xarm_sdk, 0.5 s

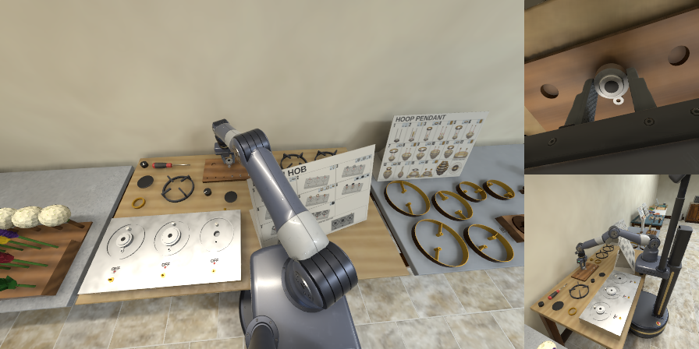R 660 275 43, -1 0 -100, -1 -100 0, 38. Base. Camera 15 148 778, 59 -5 -81, -9 -100 0
arm.set_servo_cartesian([660.3, 275.1, 43.5, -180.0, 0.4, -0.6])
arm.set_gripper_position(297)
base.move(0.0, 0.0, 0.0)

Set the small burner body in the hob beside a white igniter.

arm.set_servo_cartesian([659.4, 276.2, 76.3, -180.0, 0.4, -0.9])
arm.set_gripper_position(220)
base.move(-0.1, 0.0, 0.0)
